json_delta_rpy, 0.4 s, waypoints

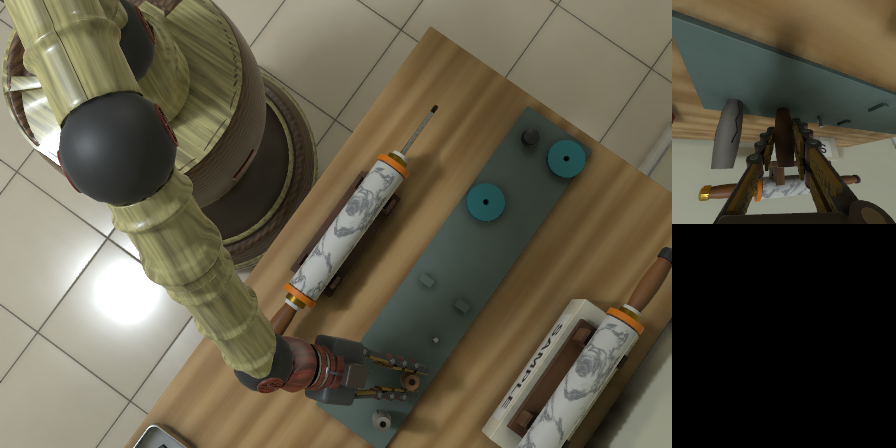R 622 -142 54, 70 30 -65, -39 92 0, 26. Base. Camera 467 -99 1352, -6 7 -100, 83 56 -1

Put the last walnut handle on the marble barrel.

{"arm": {"position": {"x": 0.4, "y": 0.2, "z": -0.2}, "grip": 0.15}, "base": {"forward": 0.0, "left": -0.9, "turn_left": 0.0}}
